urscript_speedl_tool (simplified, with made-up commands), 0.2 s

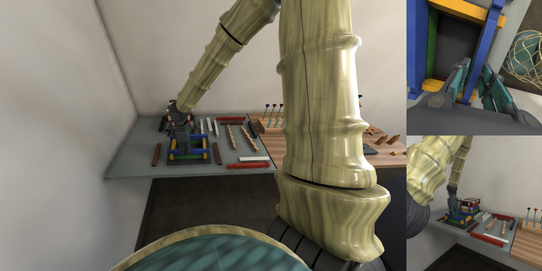R -93 528 496, 3 100 0, 4 0 -100, 28. Base. Head -26 41. Camera 621, 0 66 75, 100 0 0

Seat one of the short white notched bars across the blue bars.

speedl(in_tool([0.028, -0.060, -0.140, 0.01, -0.03, -0.39]), a=5)
rq_move(192)
set_base([0.000, 0.000, 0.00])
set_head([0.00, 0.00])
